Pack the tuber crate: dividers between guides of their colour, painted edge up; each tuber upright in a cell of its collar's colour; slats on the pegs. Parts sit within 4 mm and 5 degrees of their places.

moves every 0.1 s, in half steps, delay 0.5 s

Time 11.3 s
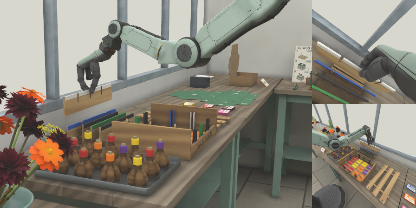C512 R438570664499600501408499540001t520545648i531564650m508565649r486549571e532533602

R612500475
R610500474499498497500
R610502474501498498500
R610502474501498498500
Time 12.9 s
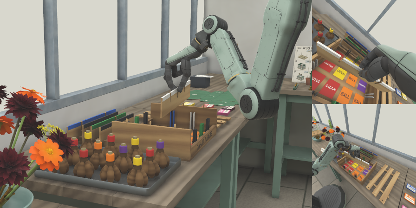C512 R522567643498600506407496536001t520545648i531564650m508565649r486551567e581568576

R500508500
R498520499498502499500
R498524499
R498522499500502500500
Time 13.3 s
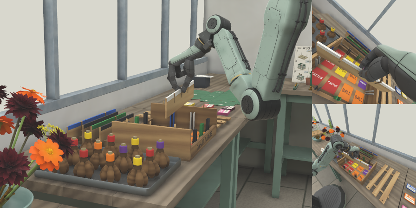C512 R523567643498600505407497536001t520545648i531564650m508565649r486551567e581568576

R498520499500502500500
R498516499
R498512499
R500508500
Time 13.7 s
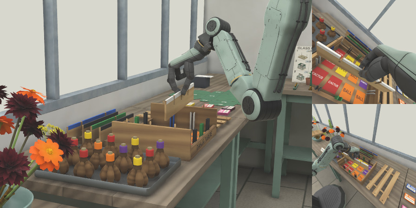C512 R523571643499600504407498537001t520545648i531564650m508565649r486551567e582568574

R500506500497502501500
R500506500
R502508501497500501500
R502510501496500503500
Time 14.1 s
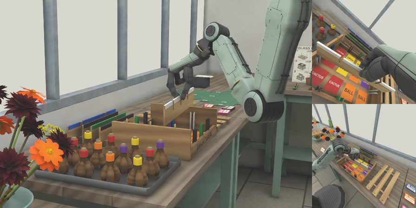C512 R522575643499600504407498537001t520545648i531564650m508565649r486551567e583569571

R501512503
R501516503497500501500
R500520500
R500520500
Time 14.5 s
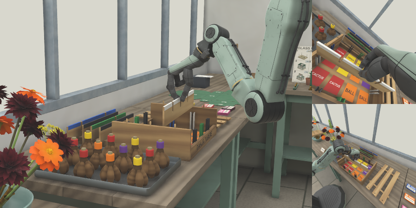C512 R522576643499600502408498538001t520545648i531564650m508565649r486551567e583569571

R500512500
hold
hold
R500508500t502509497m499496499
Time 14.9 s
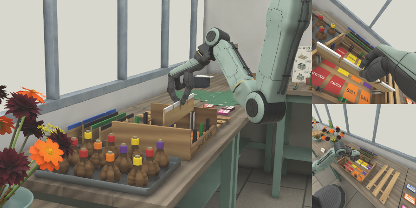C512 R522580643497600500408498538001t520545648i531564650m508565649r486551567e584569570

R500518500
R501526498
R501530498
R500530500
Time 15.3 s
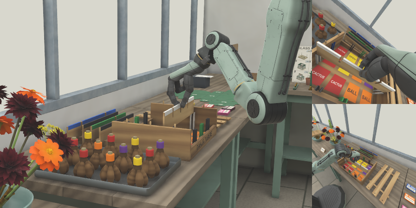C512 R523582643498600500408498538001t520545648i531564650m508565649r486551567e584569569

R500526500
R501520498
R500518500
R500520500
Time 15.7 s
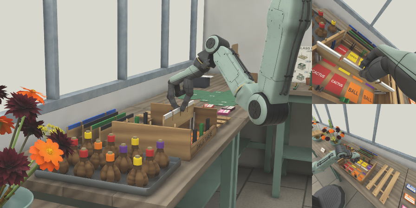C512 R523587643498600500408498538001t520545648i531564650m508565650r486551567e586570567

R500524500
R500526500
R500528500
R500522500
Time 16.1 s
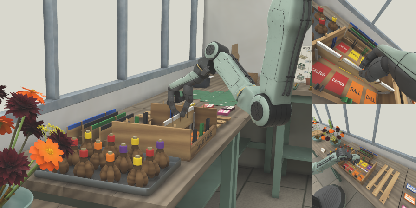C512 R523592643498600500408498538001t520545648i531564650m508565650r486551567e586570565

R501518498
hold
R500502500
hold
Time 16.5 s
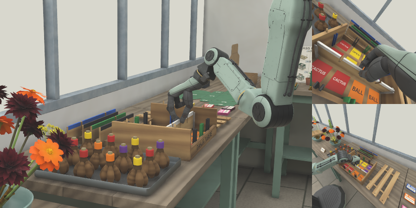C512 R522598643497600500408498538001t520545648i531564650m508565650r486551567e587571563

hold
R500500500t501507498i499496499m500497499
R500502500t500502500i500499500m500499500
Rt500499500i500501500m500501500
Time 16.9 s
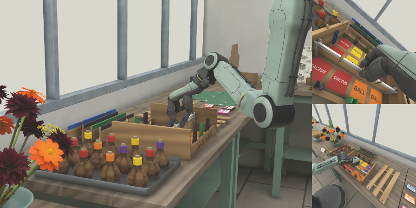C512 R523600643497600500408498538001t520545648i531564650m508565650r486551567e588571562

hold
Rt500499500i500501500m500501500
R500500500t500499500i500501500m500501500
R500496500t500497500i500503500m500503500
R500488500t500494500i500508500m500508500r500499503
R500470500i500508500r500498507
R497450501r500497508
R481430502t500500501r500499507
R461422505r500500505
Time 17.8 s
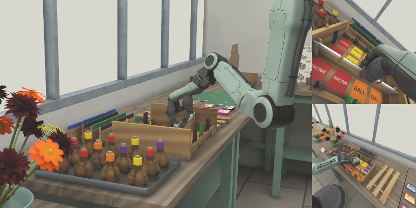C512 R523601643498600500408498538005t520542648i531566650m508567650r486551567e588571562

R431444512500500500500t500501500
R404476516501500503500r500500502
R392494516
R392500516501502503500
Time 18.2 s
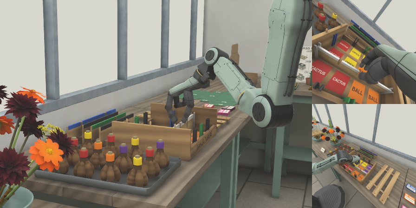C512 R522592643497600500408497538018t520537648i531574650m508574650r486548575e586570566

R394500517503502504500
R394500517
R392500516503500504500
R392500516503502504500
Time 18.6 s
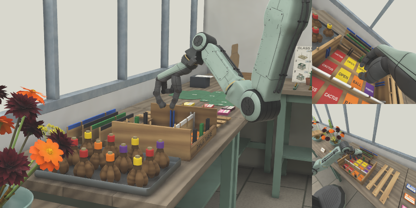C512 R505583646497600501408497538018t520538649i531575650m508575650r486549579e576567576

R400500516503502504500
R412500513
R434502511503500504500
R458502507
